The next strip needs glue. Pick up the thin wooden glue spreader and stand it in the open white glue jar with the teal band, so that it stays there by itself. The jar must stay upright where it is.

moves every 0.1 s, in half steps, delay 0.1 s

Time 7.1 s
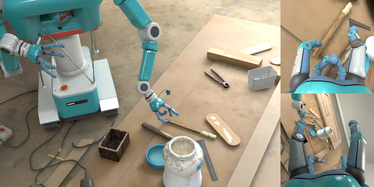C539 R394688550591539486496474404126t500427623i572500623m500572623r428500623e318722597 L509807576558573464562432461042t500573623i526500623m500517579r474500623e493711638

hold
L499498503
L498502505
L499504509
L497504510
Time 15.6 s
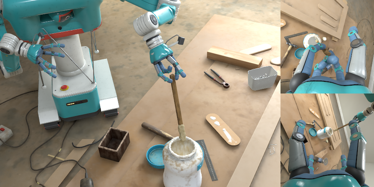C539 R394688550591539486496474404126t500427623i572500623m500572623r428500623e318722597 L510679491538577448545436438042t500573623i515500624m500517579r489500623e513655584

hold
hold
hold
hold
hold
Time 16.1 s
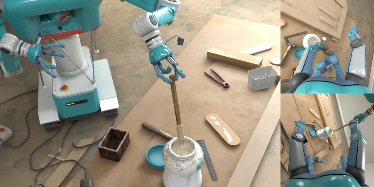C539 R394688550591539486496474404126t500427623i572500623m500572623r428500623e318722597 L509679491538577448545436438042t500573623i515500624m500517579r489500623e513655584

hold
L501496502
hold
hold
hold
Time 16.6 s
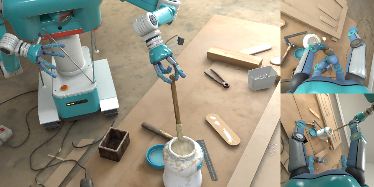C539 R394688550591539486496474404126t500427623i572500623m500572623r428500623e318722597 L510679491538577448545436438042t500573623i515500624m500517579r489500623e513655584

L504500499
L508508497
L511522496
L511536496
L508552499
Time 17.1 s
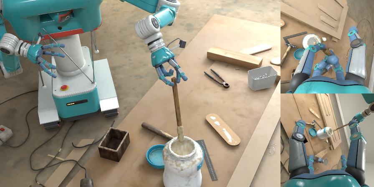C539 R394688550591539486496474404126t500427623i572500623m500572623r428500623e318722597 L512684490538577448545436438042t500573623i515500624m500517579r489500623e513657585

L502566499
L500582500
L500594500
L502598499
L500598500
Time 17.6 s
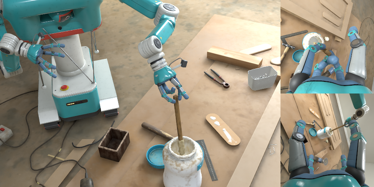C539 R394688550591539486496474404126t500427623i572500623m500572623r428500623e318722597 L512707490538577448545436438042t500573623i515500624m500517579r489500623e511667587

L501600502
L500600500
L500596500
L500590500
L500576500
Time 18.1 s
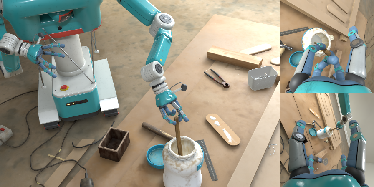C539 R394688550591539486496474404126t500427623i572500623m500572623r428500623e318722597 L512734490538577448545436438042t500573623i515500624m500517579r489500623e505679587

L500558500
L500538500
L499522503
L499508503
L500500500
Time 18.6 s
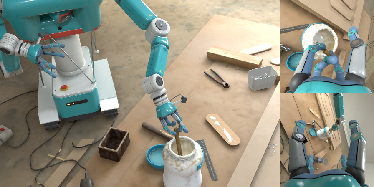C539 R394688550591539486496474404126t500427623i572500623m500572623r428500623e318722597 L512745490538577448545436438042t500573623i515500624m500517579r489500623e501683586

hold
hold
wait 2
L501498502
L500502500
L500508500
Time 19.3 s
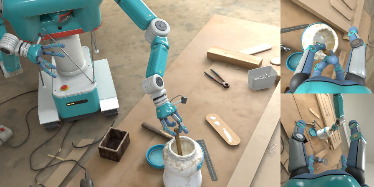C539 R394688550591539486496474404126t500427623i572500623m500572623r428500623e318722597 L512746490538577448545436438042t500573623i515500624m500517579r489500623e501683586

L498508501
L498508501
L500508500
L500508500
L500508500
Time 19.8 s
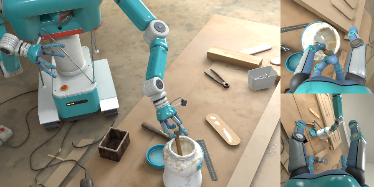C539 R394688550591539486496474404126t500427623i572500623m500572623r428500623e318722597 L512749490538577448545436438042t500573623i515500624m500517579r489500623e499684585

L501508502
L501496502
hold
hold
hold
hold
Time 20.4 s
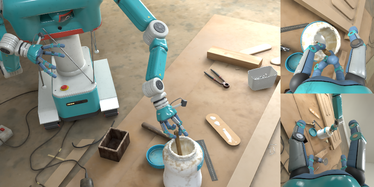C539 R394688550591539486496474404126t500427623i572500623m500572623r428500623e318722597 L512749490538577448545436438042t500573623i515500624m500517579r489500623e499684585

hold
Li503500499r498500499
Li508500499r492500499
Li508500499
Li508500499r492500499
Li508500500r489500500
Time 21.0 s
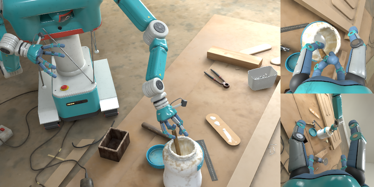C539 R394688550591539486496474404126t500427623i572500623m500572623r428500623e318722597 L512749490538577448545436438042t500573623i522500623m500517579r482500622e499684585

Li505500500r490500501
Lr493500501
hold
hold
L495486508
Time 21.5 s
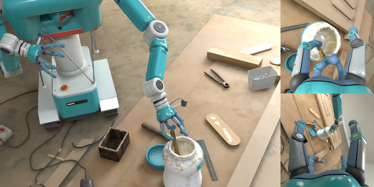C539 R394688550591539486496474404126t500427623i572500623m500572623r428500623e318722597 L512749490538577448545436438042t500573623i527500623m500517579r474500623e499684585

L489472517
L480450527
L473432536
L468418542
L469414543
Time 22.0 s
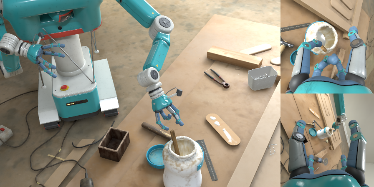C539 R394688550591539486496474404126t500427623i572500623m500572623r428500623e318722597 L506733498538577448545436438042t500573623i527500623m500517579r474500623e508681592

L472412538
L475420535
L481440524
L488462515
L494480507
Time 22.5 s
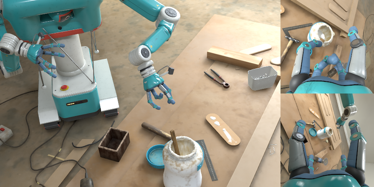C539 R394688550591539486496474404126t500427623i572500623m500572623r428500623e318722597 L501718505538577448545436438042t500573623i527500623m500517579r474500623e515674596

hold
hold
hold
hold
hold
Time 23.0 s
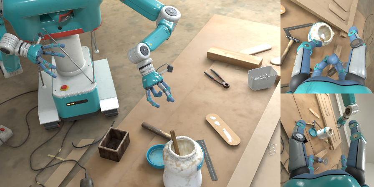C539 R394688550591539486496474404126t500427623i572500623m500572623r428500623e318722597 L501717505538577448545436438042t500573623i527500623m500517579r474500623e515674596

hold
L500498500
hold
hold
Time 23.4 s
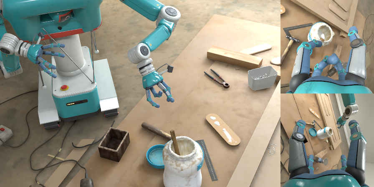C539 R394688550591539486496474404126t500427623i572500623m500572623r428500623e318722597 L501717505538577448545436438042t500573623i527500623m500517579r474500623e515674596

hold
hold
hold
hold
hold
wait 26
done
